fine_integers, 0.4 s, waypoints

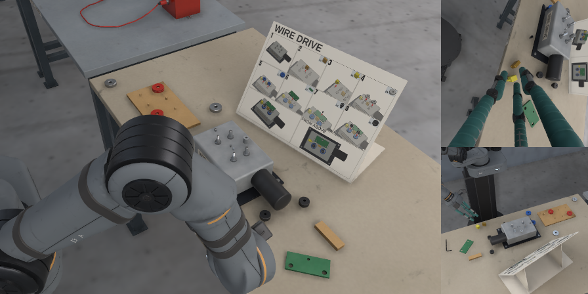R 461 -169 88, 29 55 -78, 30 72 62, 32. Base. Camera 161 -584 877, 39 60 -70, 84 -54 2
46089,-16947,8779,5782,27447,9412,3246,0,0,0

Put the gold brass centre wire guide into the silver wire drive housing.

46066,-16968,7870,6910,27247,9931,3246,-3,-21,0
